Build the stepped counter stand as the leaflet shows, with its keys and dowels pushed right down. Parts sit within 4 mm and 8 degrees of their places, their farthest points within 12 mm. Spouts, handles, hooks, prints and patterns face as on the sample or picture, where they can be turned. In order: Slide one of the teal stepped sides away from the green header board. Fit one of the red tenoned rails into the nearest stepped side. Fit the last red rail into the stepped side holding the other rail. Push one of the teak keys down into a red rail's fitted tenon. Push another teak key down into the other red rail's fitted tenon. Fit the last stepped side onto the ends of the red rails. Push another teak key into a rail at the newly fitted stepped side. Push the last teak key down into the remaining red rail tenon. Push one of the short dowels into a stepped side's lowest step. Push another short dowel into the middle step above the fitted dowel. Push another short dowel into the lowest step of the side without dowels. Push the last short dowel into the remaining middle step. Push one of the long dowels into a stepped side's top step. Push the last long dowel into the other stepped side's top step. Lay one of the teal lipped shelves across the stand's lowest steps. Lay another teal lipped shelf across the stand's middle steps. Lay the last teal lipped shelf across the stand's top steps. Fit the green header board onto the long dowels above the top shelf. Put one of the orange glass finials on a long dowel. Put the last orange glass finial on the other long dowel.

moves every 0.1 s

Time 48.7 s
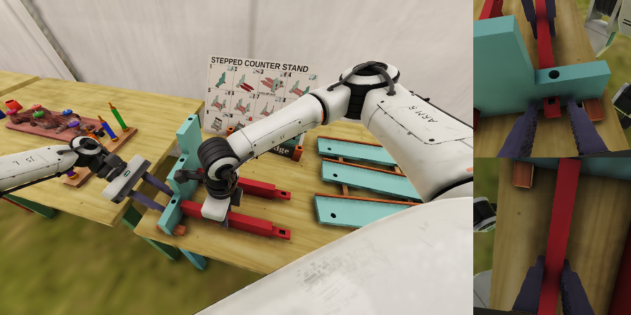C548 R491627298500600499528500596022e560542323 L451627310567572482473500404042e391544257 E477548

R483501505
R487501504
R488500504
hold
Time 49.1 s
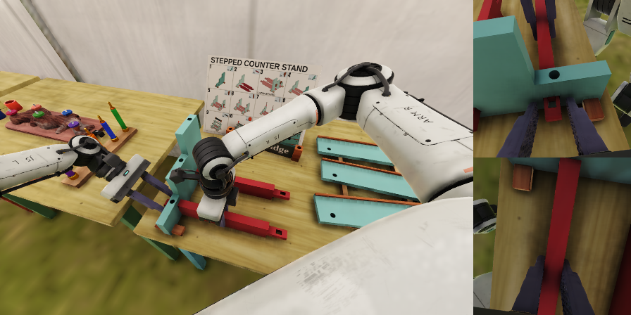C548 R490627298501600499528500596022e558542324 L450627310566573481472500404042e391544257 E477548

hold
R495500502 L505499499500500498500
R499500501500500500519 L500499501500500500500
R500500500 L498499501
hold
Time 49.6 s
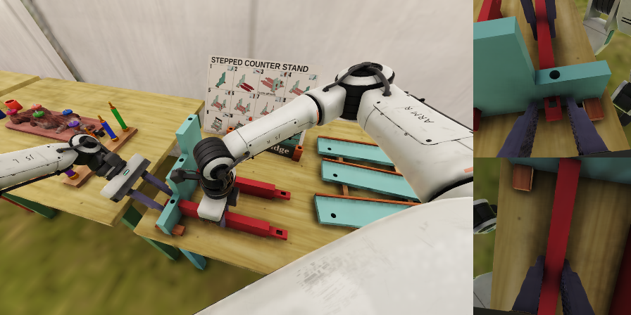C548 R490627298500600500528500596028e558542323 L450626310566573481472500404042e392543257 E477548

hold
hold
hold
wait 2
R501500500
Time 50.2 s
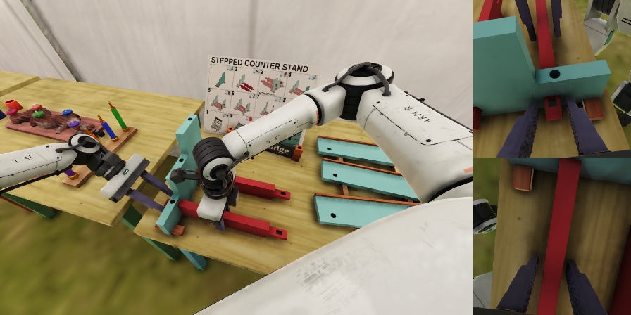C548 R490627298501600499528500596041e558542323 L450626310566573481472500404042e392543257 E477548

hold
hold
hold
R500488500 L492492502
R500476500 L485484504500499500500
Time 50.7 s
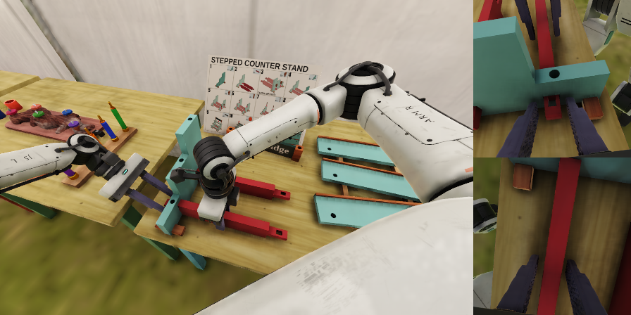C548 R490625298501600499528500596041e559541323 L449625310566573481472500404042e391543257 E477548

R501467500 L483482502501496501500
R504465501e506477499 L485484498500492501506
R510470502e512480499 L485485494500487502500e480480474
R514479503 L486486490500483503500
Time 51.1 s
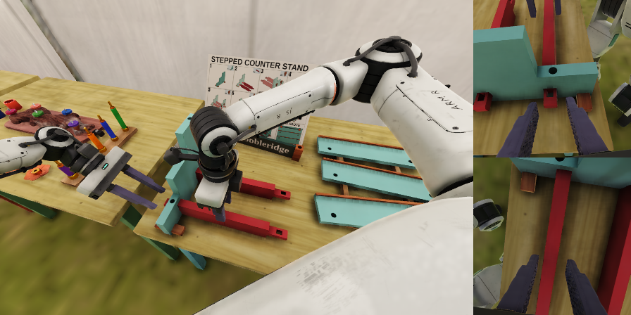C548 R492611298500600500528500596041e562532323 L442617310566574490484500401042e385536250 E477548

R510489502 L487486489500482504500
L486488488500483503500
L485488487500483503500
L485488487499482503500e484491461
